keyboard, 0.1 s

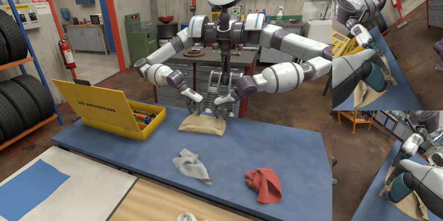R 137 647 1051, 0 100 1, 90 0 -44, 13, tips 21 35 154, 23 81 155, 8 54 93. L 284 647 983, 0 100 0, 90 0 -44, 11, tips 21 -36 153, 23 -80 155, 9 -54 93. Base. Camera 668, -4 51 86, 100 7 0

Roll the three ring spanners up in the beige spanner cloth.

R> d2 s1 x6 thumb 1 1 0 index 1 -1 0 L> a1 w1 x6 thumb 0 -1 0 index 0 2 0
